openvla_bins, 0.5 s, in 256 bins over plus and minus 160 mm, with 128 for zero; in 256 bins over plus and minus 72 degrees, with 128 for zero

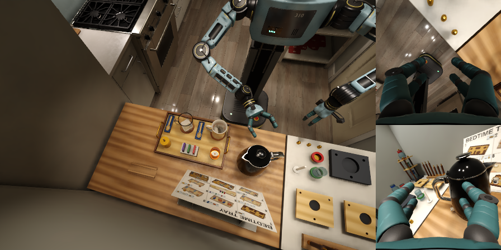R 376 25 852, 38 88 -29, -85 46 26, 89, tips 18 -53 131, 19 52 132, -19 52 132, -19 -52 131. L 661 -32 924, 1 43 90, -87 45 -20, 47, tips 19 32 130, 19 -31 131, -19 -31 131, -19 31 131. Base. Camera 1035, -9 -39 -92

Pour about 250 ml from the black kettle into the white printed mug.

99 140 140 126 111 150 203 128 128 128 128 128 128 128 128 128 128 128 128 128 128 128 128 128 128 107 128 128 128 128 128 128 128 128 128 128 128 128 128 128 128
